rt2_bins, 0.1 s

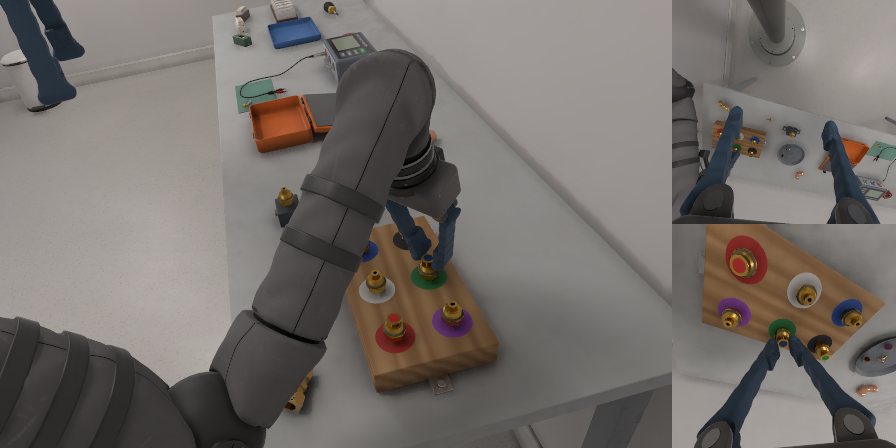R 582 -334 78, 26 1 -97, -6 100 0, 15. L 340 -20 351, 0 0 -100, 41 91 0, 124. Camera 210 -630 522, 47 62 -63, 72 -68 -13

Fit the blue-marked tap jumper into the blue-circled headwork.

0 128 128 133 128 128 128 254 128 128 128 128 128 128 0
